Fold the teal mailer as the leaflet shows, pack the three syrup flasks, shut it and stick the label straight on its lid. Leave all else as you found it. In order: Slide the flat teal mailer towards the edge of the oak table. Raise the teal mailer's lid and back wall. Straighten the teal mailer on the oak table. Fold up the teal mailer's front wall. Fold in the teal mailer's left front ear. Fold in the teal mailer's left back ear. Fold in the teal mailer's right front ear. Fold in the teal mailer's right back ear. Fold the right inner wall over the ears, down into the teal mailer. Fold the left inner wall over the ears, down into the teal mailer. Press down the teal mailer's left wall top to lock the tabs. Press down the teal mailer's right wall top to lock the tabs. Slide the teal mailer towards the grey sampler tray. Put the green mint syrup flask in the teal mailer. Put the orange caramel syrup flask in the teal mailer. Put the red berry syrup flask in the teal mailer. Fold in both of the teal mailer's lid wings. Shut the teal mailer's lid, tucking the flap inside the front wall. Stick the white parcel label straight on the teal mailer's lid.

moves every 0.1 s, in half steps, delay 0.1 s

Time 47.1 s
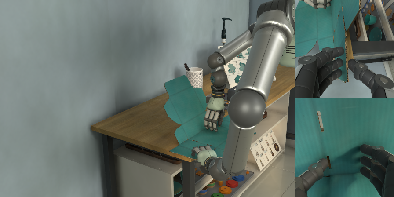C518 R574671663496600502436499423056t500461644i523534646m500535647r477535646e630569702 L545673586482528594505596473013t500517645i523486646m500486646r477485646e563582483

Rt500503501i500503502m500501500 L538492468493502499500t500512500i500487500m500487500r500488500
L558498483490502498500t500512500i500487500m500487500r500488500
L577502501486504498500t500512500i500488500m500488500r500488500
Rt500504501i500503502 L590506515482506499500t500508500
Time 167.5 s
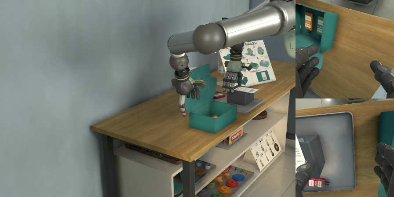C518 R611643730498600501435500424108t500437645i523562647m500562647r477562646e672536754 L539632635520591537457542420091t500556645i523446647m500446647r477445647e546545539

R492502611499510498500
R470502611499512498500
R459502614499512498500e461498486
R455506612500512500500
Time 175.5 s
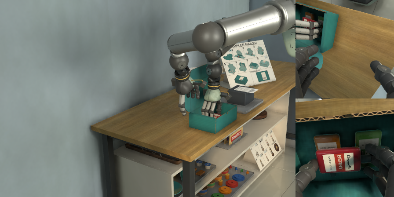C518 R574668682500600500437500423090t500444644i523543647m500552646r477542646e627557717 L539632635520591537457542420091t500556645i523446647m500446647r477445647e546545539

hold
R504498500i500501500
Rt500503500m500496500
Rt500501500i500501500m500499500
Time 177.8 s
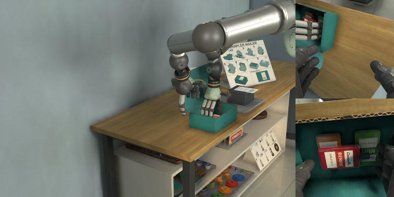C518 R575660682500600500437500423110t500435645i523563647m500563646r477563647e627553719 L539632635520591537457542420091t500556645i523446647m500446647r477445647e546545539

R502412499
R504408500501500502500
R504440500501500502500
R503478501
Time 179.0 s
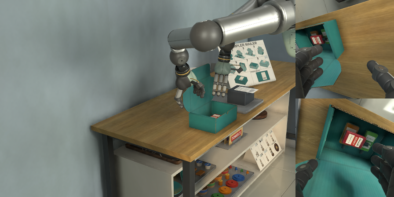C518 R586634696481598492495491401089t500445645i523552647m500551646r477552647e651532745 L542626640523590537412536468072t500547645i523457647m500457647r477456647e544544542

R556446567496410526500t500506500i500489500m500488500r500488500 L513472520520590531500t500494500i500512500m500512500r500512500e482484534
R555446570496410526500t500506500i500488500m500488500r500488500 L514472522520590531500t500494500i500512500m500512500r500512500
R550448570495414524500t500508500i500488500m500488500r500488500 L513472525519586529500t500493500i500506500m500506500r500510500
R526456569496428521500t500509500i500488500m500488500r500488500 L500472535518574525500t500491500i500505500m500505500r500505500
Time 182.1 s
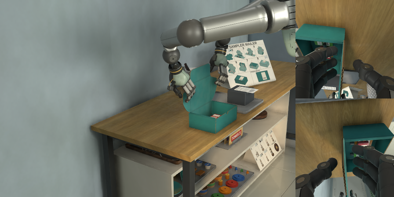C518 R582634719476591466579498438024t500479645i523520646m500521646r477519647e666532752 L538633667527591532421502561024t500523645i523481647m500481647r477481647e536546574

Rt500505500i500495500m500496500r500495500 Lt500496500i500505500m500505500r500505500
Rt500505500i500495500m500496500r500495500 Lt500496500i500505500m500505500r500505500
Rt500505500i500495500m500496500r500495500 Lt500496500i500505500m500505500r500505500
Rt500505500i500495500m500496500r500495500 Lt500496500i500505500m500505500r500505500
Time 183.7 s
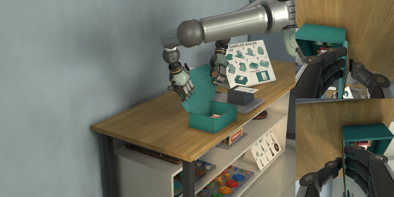C518 R582634719476591465579498438000t500491644i523507646m500506646r477505647e666532752 L538633667527591532421502561000t500510645i523496646m500495647r477493645e536547574

Rt500520489
Lr500509496
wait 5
R504498498501508502500 L505498498501494502500
R510498493501526502500 L515498494501474502500
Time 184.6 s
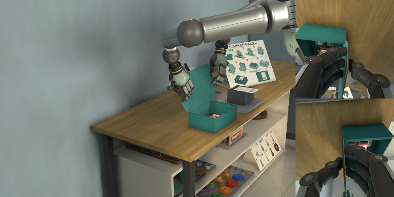C518 R582634719473591467576498434000t500491644i523506646m500506646r477505647e667532752 L539633667525591533418502557000t500510645i523496647m500495647r477493646e536547573

R514498487503542501500 L522498490503458501500
R517498484503548501500 L526498489503454503500
R514498483500550500500 L525498491501452502500
R511498484497548497500 L523498497498454495500
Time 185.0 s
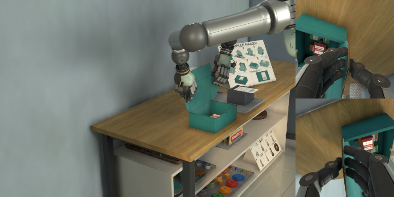C518 R585634716464591479548499412000t500491644i523506646m500506646r477506647e674535755 L543633665512591540403501525000t500510645i523497646m500495647r477493646e538549563

R508498483492546497500m500491496r500485493e503506501 L520500500497456488500
R505500482487546495500 L520500500497456484500e502508499
R505498481483544492500 L522500499496456482500e501502497
R505500481482544493500 L522500501500456480500
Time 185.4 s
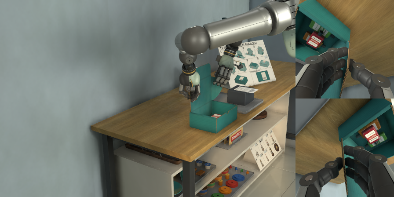C518 R586634714461591483519490402000t500491644i523506646m500506646r477506647e675536755 L546633665509591541401512496000t500510645i523498646m500495647r477492646e539551562

R504500479479542496500 L522502501502458479500
R504502479478542499500 L521502504504458479500
R502502479477542502500 L519502505507458477500
R502502479476542504500 L519504505510460478500
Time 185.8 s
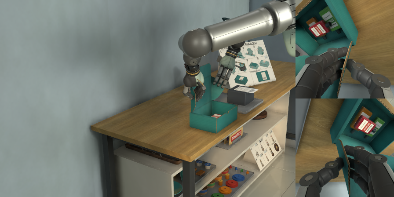C518 R586634710456588482487474404000t500491644i523506647m500506646r477505647e679541755 L550633665509588547410528466000t500510644i523497646m500495647r477492646e540553558

R502504479476542506500 L519506505513460481500t500480490i500510495r500512495
R502504479478540510500t500519490i500487493 L520506506515458485500
R502506479482542514500 L520508506517458488500
R503508477490542517500 L522510506520458496500
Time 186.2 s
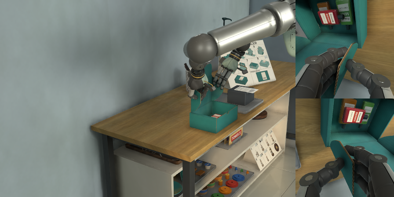C518 R586634706444581485461458418000t500492644i523507647m500507646r477506647e686548756 L554634666503581558429542444000t500509644i523497647m500494647r477491646e543557551

R504512474498538521500 L525514502521464504500
R509518472506530528500t500518491r500483492e521554488 L529520496526472515500
R516522471514518531500e532566484 L528526490528482523500t500482491i500512494m500515493r500513494
R517524475519508529500e538578477 L524528485524492524500
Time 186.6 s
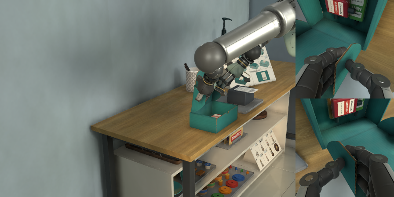C518 R587637701428569503452452427000t500492643i523508647m500508647r477506647e691559753 L559636666482569570438548438000t500509644i523495647m500494648r477492646e550564543

R517526479520500526500t500517492i500485492m500489494e536586469 L520528485520500526500i500514493m500516492e544552470
R519530483523496527500e534590459 L518532486522504530500e551564473
R520536485527494532500e522592451 L517538484523506533500e551566482
R520538487530494533500 L514540483522506536500
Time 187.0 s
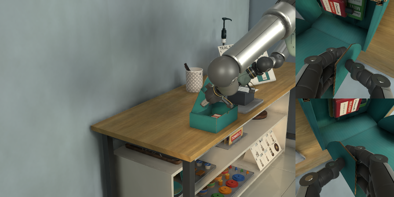C518 R591642698415552513461456419000t500492643i523508647m500508646r477506647e698578745 L563641662470551580428544446000t500509644i523495647m500494648r477492646e559576537

R516536491530494528500 L511538486520506535500
R512532493528494523500t500515493i500484492m500488495r500483491 L509534491518506531500
R510528493522494521500 L508530492516506526500
R508522494518496516500 L508524494512504521500
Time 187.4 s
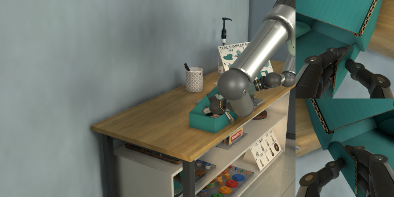C518 R594648697407533518471467410000t500492643i523507647m500508646r477507647e699590737 L564647660464532587418534454000t500509644i523496647m500494648r477491646e566585537

R505514496510498509500
Lt500483492
hold
L503502501
L503502501498502501500t500490496i500508496m500510496r500508497
L502502499497506503500t500498499i500501499m500502499r500501499
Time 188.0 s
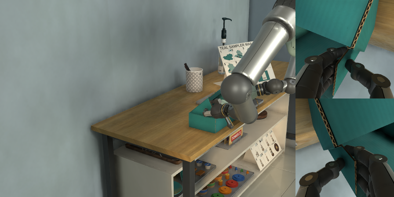C518 R595649696406528519473470409000t500492643i523507647m500508646r477507647e699592735 L565649659462528588416530455000t500509644i523496647m500494648r477491646e568587538

Rt500515494i500485492r500481490 L499504498495508504500t500501500i500499500m500499500r500499500
L499504498495508504500
L500502500495508504500t500501500i500500499m500500499r500499500
L502502499495508504500t500501500i500499500m500500499
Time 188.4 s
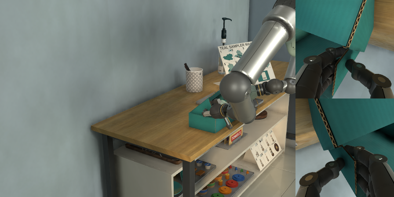C518 R595650696406528519473470409000t500492644i523507647m500508646r477507647e699592735 L564649659466529589413526458001t500510644i523494648m500492648r477489647e566585537

L504496494495508502500t500504500i500496500m500496500r500496500
L514486487495506502500t500510500i500490499m500490499r500493500
L523476479495504504500t500515500i500487499m500487499r500490500
L533468470497504508500t500515500i500486499m500487499r500488500
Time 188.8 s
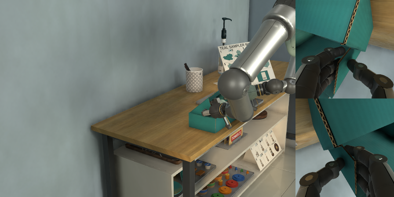C518 R595649696406528519473470409000t500492644i523507647m500508646r477507647e699592735 L566648657469532590411524461011t500516644i523488647m500487647r477485647e565581534

L531466462499506507500t500513501i500487500m500488500r500488500
L511472451501504506500t500512501i500487500m500488500r500488500
Rt500514494i500484491 L487480445500502504500t500512500i500488500m500488500r500488500
L460484439499502498500t500512500i500488500m500488500r500488500
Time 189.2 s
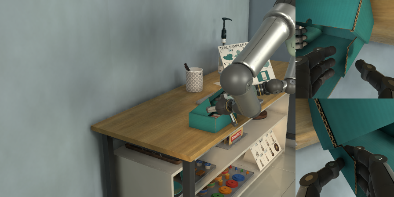C518 R595649696406528519473470409000t500492644i523507647m500508646r477507647e699592735 L570641648470532590409519463041t500531645i523473647m500472647r477471647e565573527

L447478445493500484500t500512500i500488500m500489500r500488500
L456456465481498462500t500508500m500492500r500492500
L471438484474498446500t500504500r500497500
R502502499 L487434501470498441500t500501500
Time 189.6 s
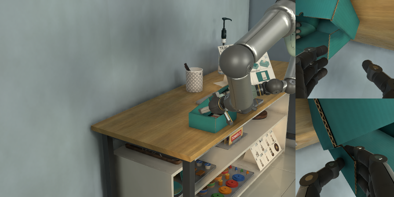C518 R595649696406528519473470409000t500492644i523507647m500507646r477507647e699592735 L560634638478545586414533461064t500543645i523460647m500460647r477459647e562550518

Rt500513495r500480489 L496440511471498443500
L503442521471496445500
L519450544473496449500
L537456569475498452500
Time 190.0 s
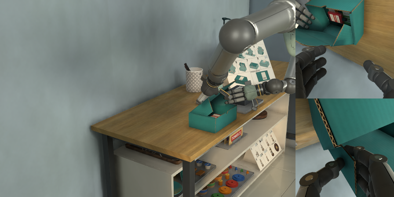C518 R595649696406528519473470409000t500492644i523507647m500507646r477507647e699592735 L560622641500567574434556449066t500543645i523459647m500459647r477459647e559543520

L547460586477500458500e431560602
L552462593478500460500e429552621
L556466593478498460500e437544635
L557468591479498461500e450538634
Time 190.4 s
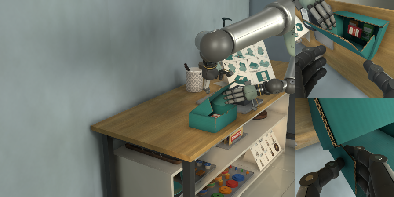C518 R595649696406528519473470409000t500492644i523507647m500507646r477507647e699592735 L571614659522575562454564439066t500543645i523459647m500459647r477459647e545554544

L554474583482498464500e464526627
L549484566484498470500
L540498537489498481500
L533514511495500489500
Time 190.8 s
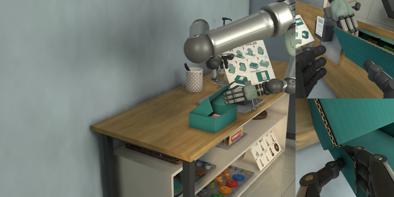C518 R595649696406528519473470409000t500492644i523507647m500507646r477507647e699592735 L582609675541575552471565429066t500543645i523459647m500459647r477459647e540559565

Rr500479488 L527526492
L522526486
L513514490
L505504496
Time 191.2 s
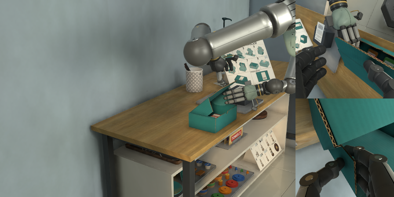C518 R595650696406528519473470409000t500492644i523506647m500507646r477507647e699592735 L588614674543574551473565429065t500542645i523459647m500459647r477459647e541562565

hold
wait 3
L502502499
hold
hold
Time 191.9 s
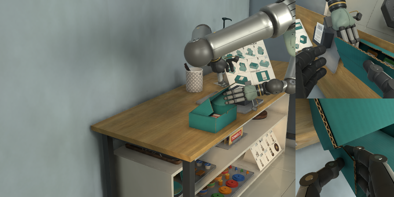C518 R595650696406528519473470408000t500492644i523506647m500507646r477507647e699592735 L588615674543574551473565429065t500542645i523459647m500459647r477459647e541562564

R502500499502496499500t500513495i500486493m500490495r500482490 Lt500502500
R503502501503494497500t500506498i500493497m500495498r500491496 Lt500506500i500496500m500496500r500496500
R503502501503494497500t500499500i500501500m500501500r500501500 Lt500511500i500493500m500493500r500493500
R503502501503494497500 Lt500516500i500490500m500490500r500490500
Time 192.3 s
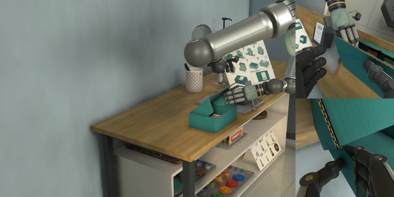C518 R595650697406529517475473407000t500492644i523507647m500508647r477507647e699591736 L588615674543574551473565429068t500544645i523458647m500458647r477458647e541562565

R503500501503494497500t500499500 Lt500518499i500490500m500489500r500489500
R504498498503496497500t500499500i500501499m500500499r500500499 Lt500516499
R512490493503496497500t500498500i500502500m500502500r500500499e500486511 Lt500513498i500496500
R520478487504496498500t500494500i500507500m500506500r500505499
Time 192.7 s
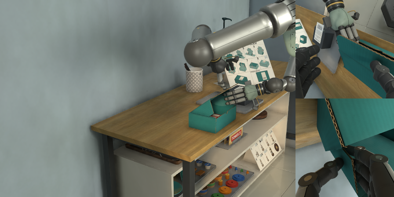C518 R596650696406531514477476406003t500489644i523508647m500509647r477510648e700589738 L588615675543574551473565429094t500559645i523447647m500447647r477447647e541562564

R529470481505496498500t500489500i500510500m500509500r500510499 Lt500505499
R537470475506496499500t500486500i500512500m500511500r500514499 Lt500502499
R546470484507496501500t500487500i500512500m500512500r500513499 Lt500500499
R549474498507496501500t500488500i500512500m500512500r500511500 Lt500499500
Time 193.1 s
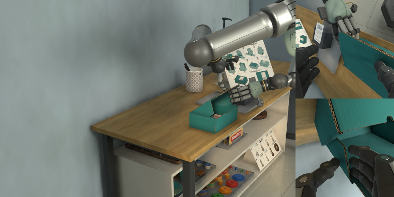C518 R603644692406532513480480404022t500478645i523518647m500519647r477520647e705587739 L588615674543574551473565429099t500563644i523446647m500446647r477446647e541562564

R553482531t500488500i500512500m500512500r500510500e564466516 Lt500498500
R550490559497500497500t500488500i500512500m500512500r500511500 L504502498t500497501
R529484566477502488500t500488500i500512500m500512500r500511500 L511518495499498498500t500496501
R501472556459502477500t500487500i500512500m500512500r500512500 L518534492499496498500t500496501
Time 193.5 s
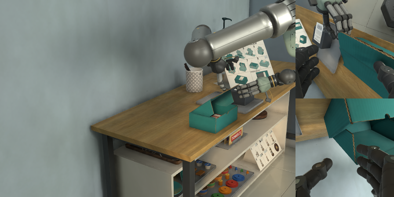C518 R613641701407534512481479404049t500465645i523532647m500532647r477533646e718575744 L588615674543574551473565429097t500560644i523446647m500446647r477446647e542563564

R482466543451504469500t500487500i500512500m500512500r500512500 L516538491t500496501
R474464529451506467500t500487500i500512500m500512500r500512500 L512534493
R468464523448506466500t500487500i500512500m500512500r500512500 L512532493t500498500
R458468514445506465500t500490500i500510500m500510500r500510500 L512534493
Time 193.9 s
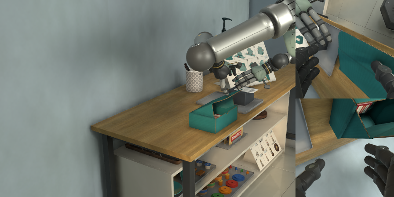C518 R608633710418557497467449421081t500450645i523548647m500548647r477548647e722555751 L591624673543574551475564428092t500556645i523446647m500446647r477446647e544567563

R449474507447506464500t500494500r500506500e438450527 L509540491501498502500t500499500
R433480492450506465500 L508544494
R417490471453506468500 L504548494
R410498454457506471500 L503548497t500501500
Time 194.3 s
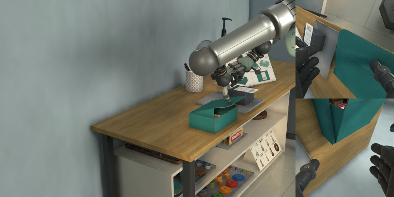C518 R596629709431569478452434443092t500445645i523554647m500554647r477554647e705548756 L593633672542575552475564428090t500554645i523446647m500446647r477446647e546571562

R408502449459506472500 L501548497t500502500
R407502447460504474500e374510488 L501536497
R407500447458504475500e379510479
R410502450461506476500 Lt500503500
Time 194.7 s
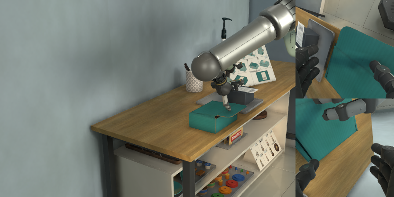C518 R576630698444572458436431466092t500444645i523554647m500554647r477554647e678550754 L593641672542575552475564428090t500554645i523446647m500446647r477446647e548574561

R411504447464506477500
R423516444472504482500
R439530446485502491500 Lt500503500
R462526458 L502500499
